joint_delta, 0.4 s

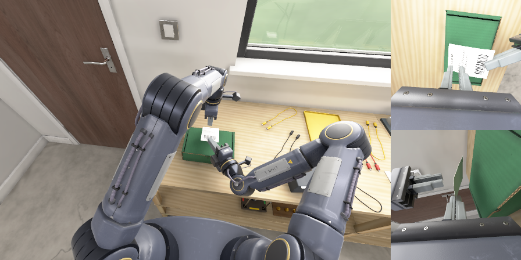R joints 24 71 27 130 152 74 -136, 476 -12 143, 84 52 -12, -14 1 -99, 0. L joints -41 61 -33 67 11 65 -76, 558 -3 176, 0 0 -100, -100 3 0, 12. Torso joints 560. Base. Head 6 52. Camera 48 7 767, 61 7 -79, 11 -99 0

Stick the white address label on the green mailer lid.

R493538487486495531490500 L500511504513500471501500 B500500500 E500500
